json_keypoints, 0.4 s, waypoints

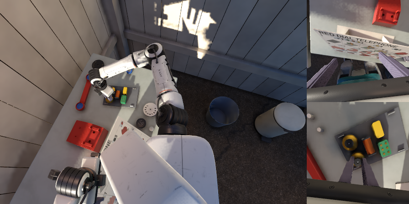R 396 -474 43, 1 0 -100, -80 59 0, 23. L 303 -33 318, 0 0 -100, 0 -100 0, 128. Base. Camera 103 -60 1058, 2 -36 -93, -100 -3 -1
{"right": {"points": [395.5, -473.7, 162.8, 413.5, -486.5, 42.9, 378.9, -460.9, 42.7]}, "left": {"points": [302.6, -32.5, 438.0, 302.6, -106.6, 318.1, 302.5, 41.4, 317.9]}, "base": [0.0, 0.0, 0.000]}

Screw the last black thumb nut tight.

{"right": {"points": [396.2, -474.1, 162.7, 397.5, -493.1, 42.7, 396.1, -455.4, 42.7]}, "left": {"points": [302.4, -32.6, 437.9, 302.4, -106.8, 317.9, 302.3, 41.2, 317.8]}, "base": [0.1, 0.0, 0.000]}
